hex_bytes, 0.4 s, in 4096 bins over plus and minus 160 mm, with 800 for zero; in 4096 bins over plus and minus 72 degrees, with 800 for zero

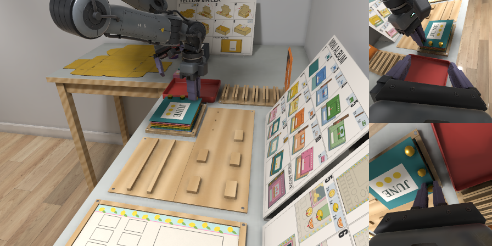R 11 411 864, 0 100 -1, 49 0 87, 17. L -59 357 1004, 23 55 -80, -91 40 2, 94. Base. Camera 463, -3 52 86, 100 5 0

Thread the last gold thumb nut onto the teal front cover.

7F18168017FC80ACE8E44800800800800800800000800800800
